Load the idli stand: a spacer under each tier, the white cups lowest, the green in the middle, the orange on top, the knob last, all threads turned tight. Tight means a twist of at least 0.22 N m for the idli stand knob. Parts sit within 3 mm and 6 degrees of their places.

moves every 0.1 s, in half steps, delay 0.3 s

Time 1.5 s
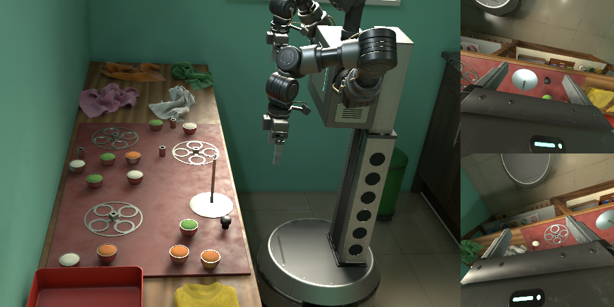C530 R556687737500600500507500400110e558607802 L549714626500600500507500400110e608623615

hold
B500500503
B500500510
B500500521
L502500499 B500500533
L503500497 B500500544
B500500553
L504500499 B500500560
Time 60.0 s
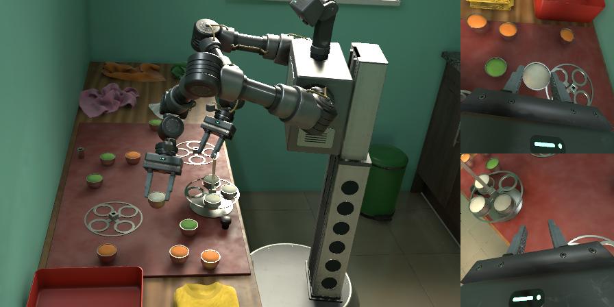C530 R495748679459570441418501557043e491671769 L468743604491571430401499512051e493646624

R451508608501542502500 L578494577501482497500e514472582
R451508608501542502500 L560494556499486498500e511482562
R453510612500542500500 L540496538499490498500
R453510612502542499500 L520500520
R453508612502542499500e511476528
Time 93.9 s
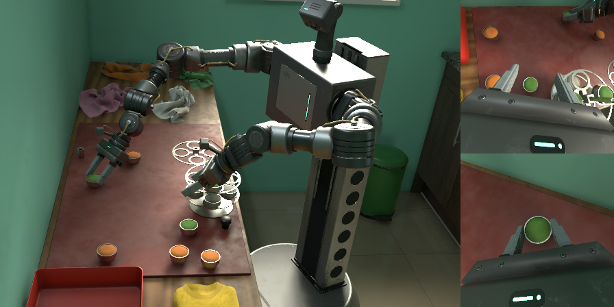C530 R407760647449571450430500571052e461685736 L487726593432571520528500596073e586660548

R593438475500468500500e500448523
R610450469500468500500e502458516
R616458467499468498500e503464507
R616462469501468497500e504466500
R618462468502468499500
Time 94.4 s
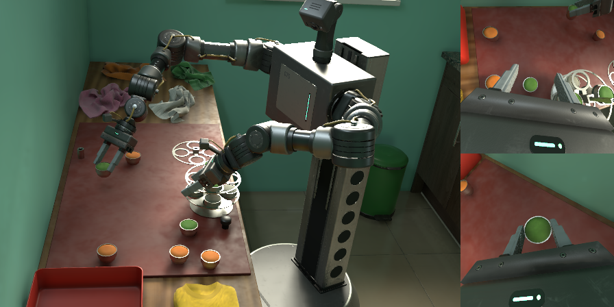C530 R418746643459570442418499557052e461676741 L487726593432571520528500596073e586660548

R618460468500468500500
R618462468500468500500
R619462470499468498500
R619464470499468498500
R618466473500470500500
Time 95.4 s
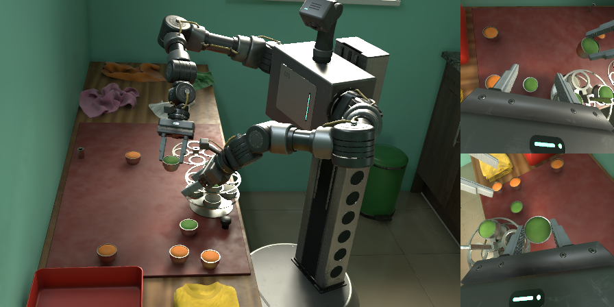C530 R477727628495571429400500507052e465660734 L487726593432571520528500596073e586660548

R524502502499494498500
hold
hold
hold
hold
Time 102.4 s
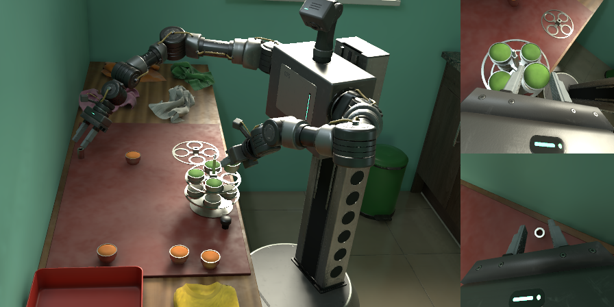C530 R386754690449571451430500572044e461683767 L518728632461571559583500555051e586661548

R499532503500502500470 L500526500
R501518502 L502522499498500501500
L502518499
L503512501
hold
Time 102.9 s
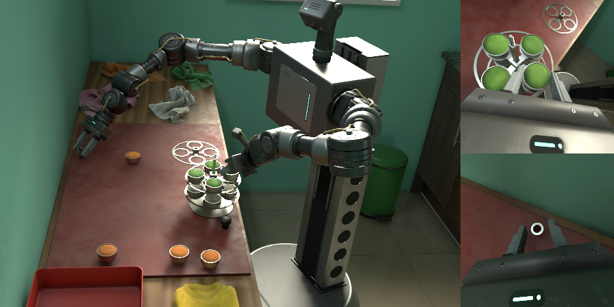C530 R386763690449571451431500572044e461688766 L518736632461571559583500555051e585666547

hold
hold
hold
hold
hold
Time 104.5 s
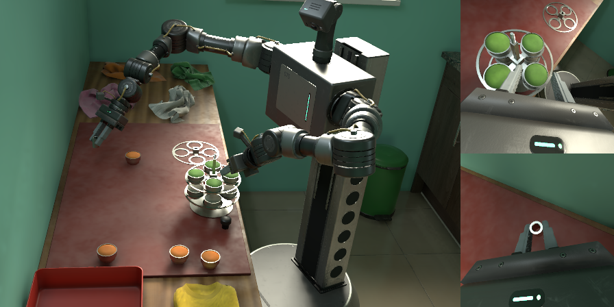C530 R406745680451571449428500570022e462675770 L520731629460571558583500556059e591664546

R609466444e500464460 L517520425500466500514
R605466443500496500500e500456444 L479530422500464500500
R605466443500496500500 L447536417499462498500
R607464443500496500500 L427538414499460498500
R607464444501496497500 L420536413500460500500
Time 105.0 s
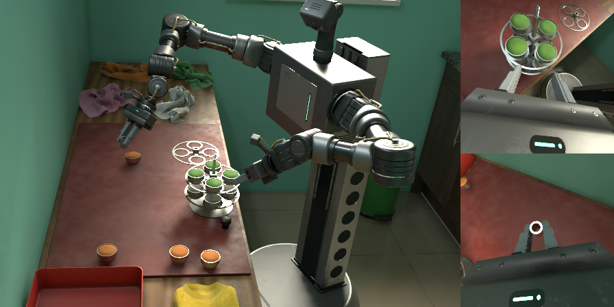C530 R433736666453570447426500567022e462667762 L526732611447571547567501574073e612668542

R607466444501496497500 L420536413501458502500e466512500
R607464444500494500500 L420536413500458500500e458510501
R607466444 L420536413498458501500e448506505
R607464444500496500500 L419536411498458501500
R607464444502496499500e555434391 L419538411498458501500
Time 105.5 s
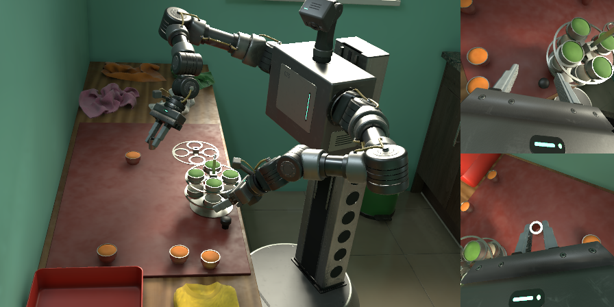C530 R456729654455571446424500564022e464658747 L510740593436571530542500591073e607671542

R607464444500496500500e565434394 L422536412501458502500
R607464444500496500500 L427532419501462502500
R608464446499496498500 L435530429498466501500
R601466449500496500500 L450520448498474501500
R589470453500496500500 L468514467498484501500
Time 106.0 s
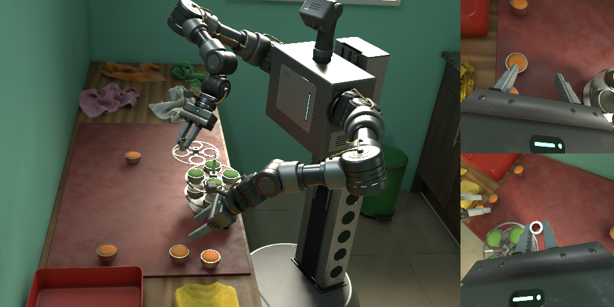C530 R481720640456570444421500562022e474643722 L491750571430571507509500600073e594674543

R568478466 L485506484
R545484479 L494500496500496500500
R522492490 L498498501500498500500
hold
hold
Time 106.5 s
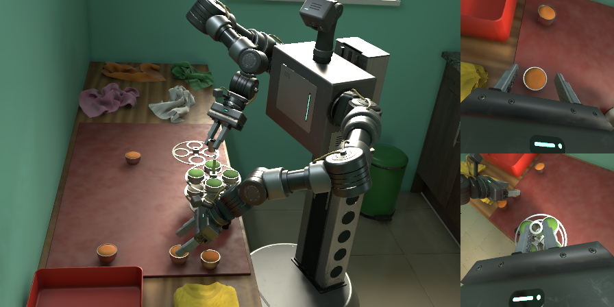C530 R503713629458571443420500559022e493633702 L483754561430571495493500600073e585677545

hold
hold
R501514502
R501530502
R501544502
R500552500
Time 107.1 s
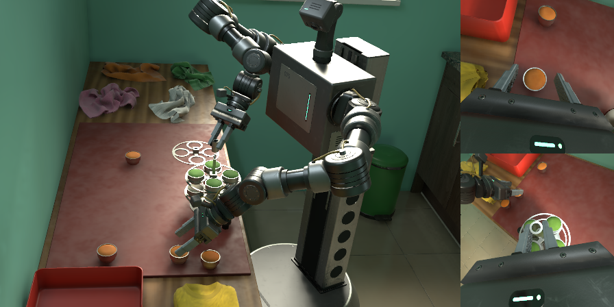C530 R504713629458571443420500559022e493633701 L482754561430571495493500600073e585677545

R500566500e496540472
R500572500
R500562500
R501544502
R501522502
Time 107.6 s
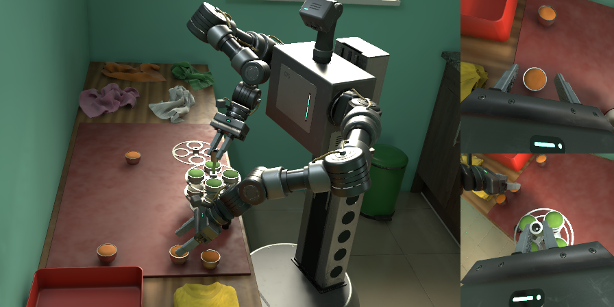C530 R504725629458571443420500559022e492642695 L482754561430571495493500600073e585677545

hold
hold
hold
hold
R498500501500500500514
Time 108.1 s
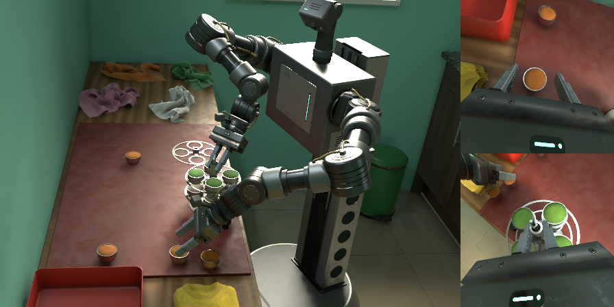C530 R504733629458571443420500559022e492646692 L482754561430571495493500600073e585677545

hold
hold
hold
hold
hold
R500492500
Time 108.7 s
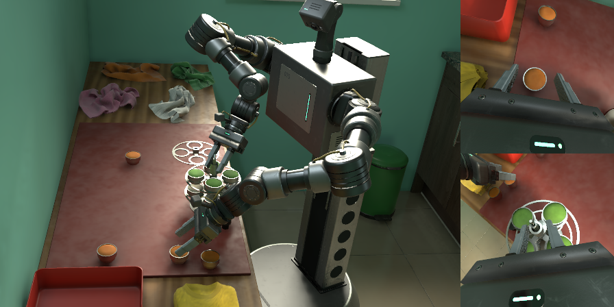C530 R504733629458571443420500559036e492646692 L482754561430571495493500600073e585677545

R500480500
R500456500
R501430502
R498418505500498500500
R495426515500496500500
R486456531500490500500
R476494550500484500500e453498567
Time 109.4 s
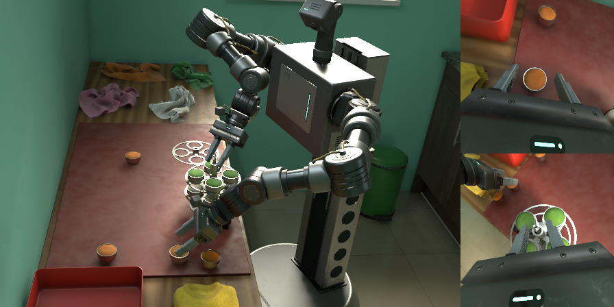C530 R504723629458571443420500559036e492638698 L482754561430571495493500600073e585677545

R466528568500480500506
R458550582500476500500
R457560591500472500500
R456562594500472500500
R460560597500472500500
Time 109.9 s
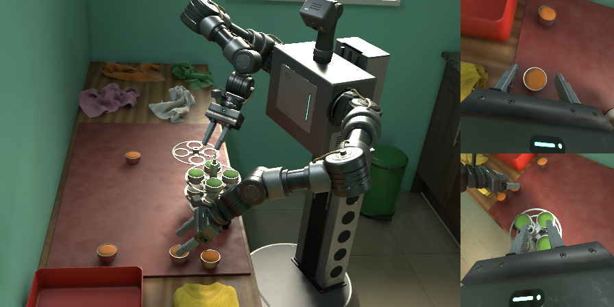C530 R500718637463571439414500552038e484637710 L482754561430571495493500600073e585677545

R466558603500472500500
R478554607500472500500
R489550611500472500500e499610701
R496546613500470500500e526596700
R498546614500470500500e550584695
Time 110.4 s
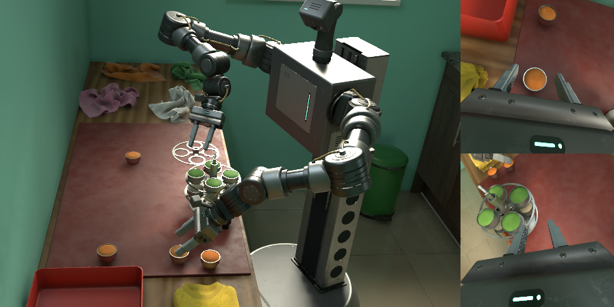C530 R490734663480571432404500528042e461669757 L482754561430571495493500600073e585677545

R497546612500470500500e570568679
R498546614500472500500e583544663
R497544610500472500500 L500500500
R499544605500474500500
R498534584500478500500
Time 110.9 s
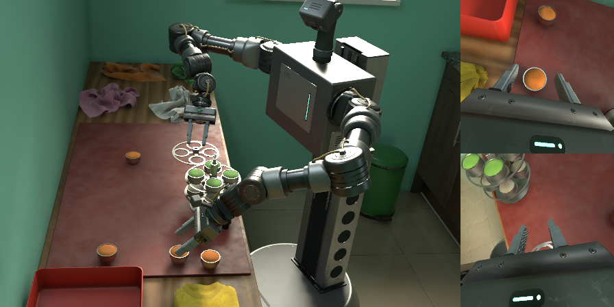C530 R489744687495571430400500507042e469685793 L482754561430571495493500600073e585677545

R497526561500484500500
R499514532500490500500
R501506513
hold
R500500500
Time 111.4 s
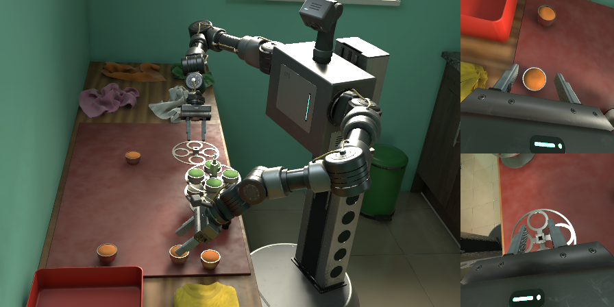C530 R488753709508571430401500488042e487690819 L482753562430571495493500600073e585677545

hold
R500502500
R500510500
R500522500
R502538499
R503550501
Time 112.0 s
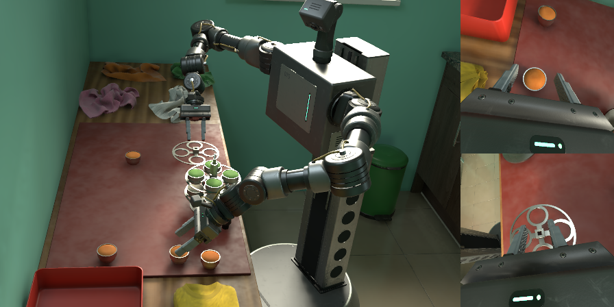C530 R489754711510571430401500486042e489690820 L482754561430571495493500600073e585677545

R503546501
R501536502
R500518500
hold
hold
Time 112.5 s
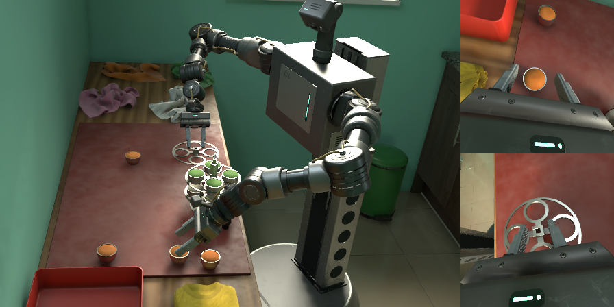C530 R489763711510571430401500486042e488694819 L482754561430571495493500600073e585677545

R500500500501500502470
hold
hold
hold
hold
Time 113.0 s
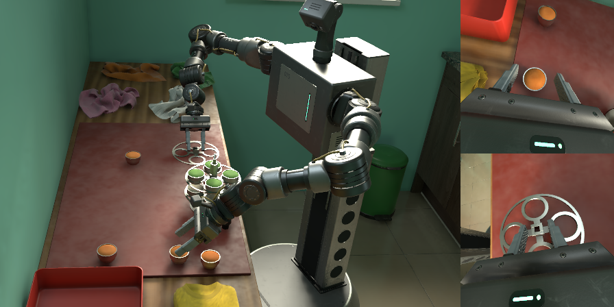C530 R489765711510571430401500486031e488694818 L482754561430571495493500600073e585677545

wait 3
R500498500
R500486500
R501470497500502500500
R503442490
R505420479
R509410452498502501500e466464468
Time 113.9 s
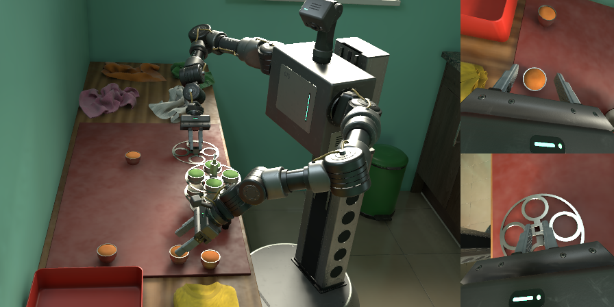C530 R489763711509571430401500487022e488693819 L482754561430571495493500600073e585677545

R515416426
R519422409500502500500
R519426403
R521426402499502498500
R520426400
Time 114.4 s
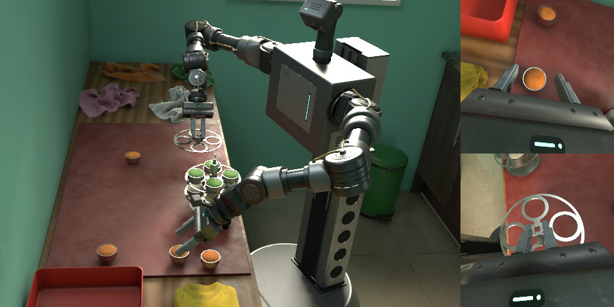C530 R491744699508571430401499488022e479686809 L482754561430571495493500600073e585677545

R521426402498502501500
R520426400498502501500e465424374
R521428402
R521428402500502500500
R521432402500504500500
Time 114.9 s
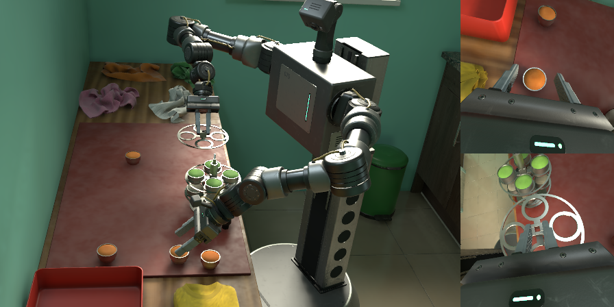C530 R496727675507571430401500490022e465672780 L482754561430571495493500600073e585677545

R521438398
R523462391e510456379
R523486386498502501500e512476378
R522504389e514492384
R519510403
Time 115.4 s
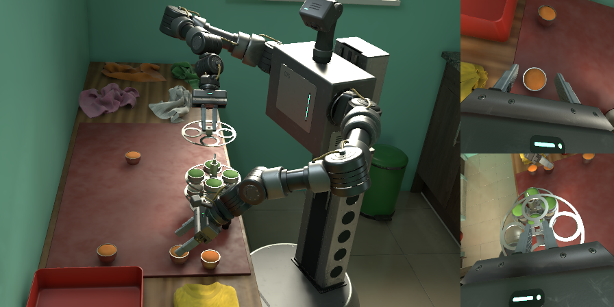C530 R501712650506571430400500492022e464656751 L482754561430571495493500600073e585677545

R514510429500502500500
R509506456
R503502480
hold
R500500500
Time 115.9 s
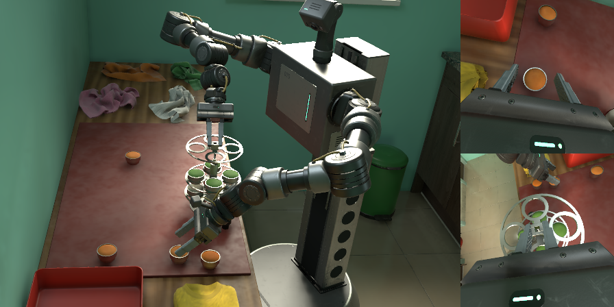C530 R505714629505571430400500493022e467656729 L482754561430571495493500600073e585677545

R501500502
hold
hold
hold
R499498503
hold
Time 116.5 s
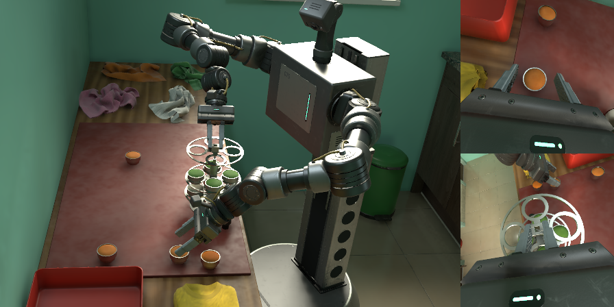C530 R505714628505571430400500493022e467656728 L482754561430571495493500600073e585677545

hold
R501498502
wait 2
R501512502 L500514500
R501526502 L500528500
R501542502 L500540500
R500546500 L500536500501500502470e492518501
R500542500 L500524500
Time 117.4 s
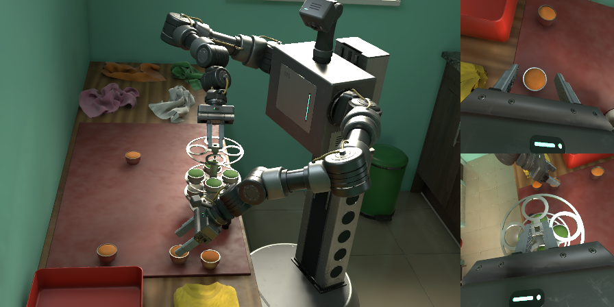C530 R505715629504571429400500493022e467658728 L482755561430571495493500600073e584679545

R501530502
R501518502 L501500502
hold
hold
hold
